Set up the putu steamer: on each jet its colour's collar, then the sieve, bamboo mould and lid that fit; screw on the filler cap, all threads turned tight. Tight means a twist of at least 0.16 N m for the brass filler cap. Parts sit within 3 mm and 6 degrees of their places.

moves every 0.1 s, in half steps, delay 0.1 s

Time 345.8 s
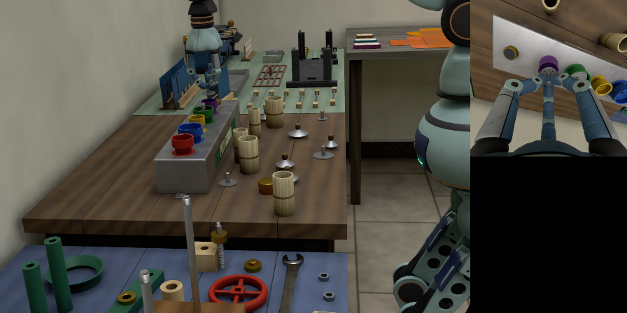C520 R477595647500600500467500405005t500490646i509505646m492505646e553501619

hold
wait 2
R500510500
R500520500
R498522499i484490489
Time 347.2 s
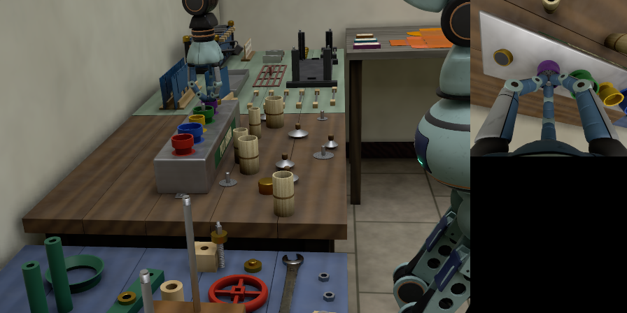C520 R477604647500600500468500405004t500490646i509505646m492504646e551505620

hold
Rt500506497i492495495m508495495
Rt500501500i499500500m501500500
Rt500498500i502501500m498501500
Rt500496500i503502500m497502500
Rt500493500i505503500m494504500
Rt500493500i506503500m493504500
Rt500496500i504502500m495503500
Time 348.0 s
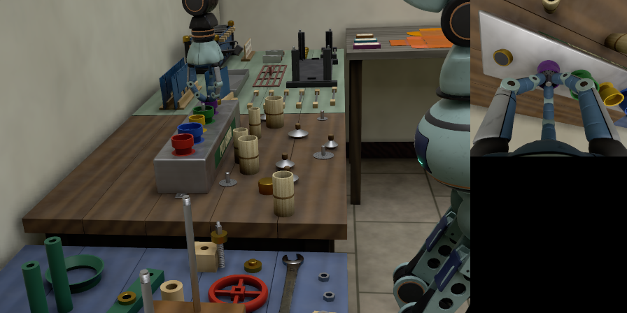C520 R477604647500600500468500405015t500484646i513508646m487507646e551505620

hold
R500494500t500498501i501501501
R500484500i501501501m498502501
R507466503500502500500t500499501m499501501
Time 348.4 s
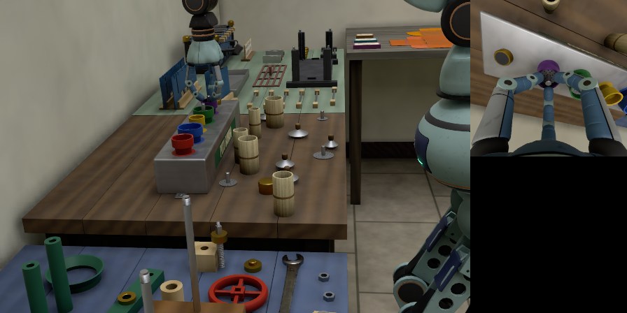C520 R477603647500600500468500405021t500481646i516509646m484509646e551505620

R519448511500506500500
R541450520500508500500m500499500
R571472531500510500500t500501500m501499500
R589496541500512500500
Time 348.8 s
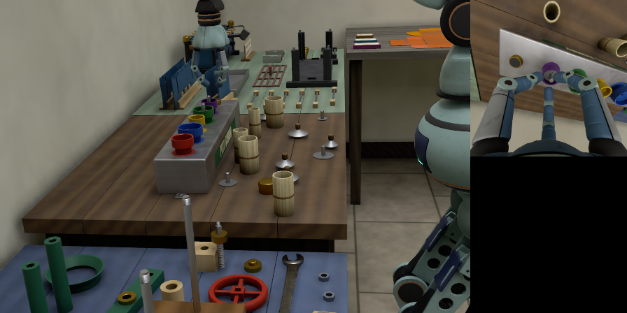C520 R483594650500600500463500407023t500481647i516510647m483510647e556498620

R594512544500512500500
R593522543501510498500
R593528543501510498500
R589532541500510500500
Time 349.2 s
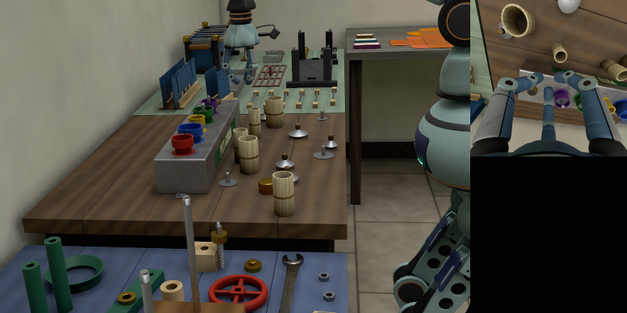C520 R503597659500600500456500410022t500482647i516510647m484509647e566488623

R591534542500512500500
R593534543501512498500
R591534542501510498500
R589534541501510498500
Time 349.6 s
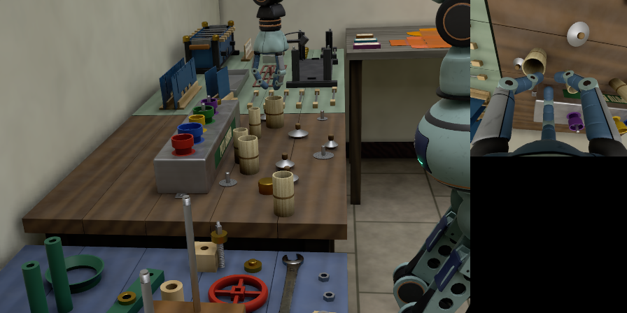C520 R523604669499600500448500414021t500482647i516510647m484509647e573484627

R591534542501512498500
R587536541500512500500
R588538539500510500500
R584538537501510498500
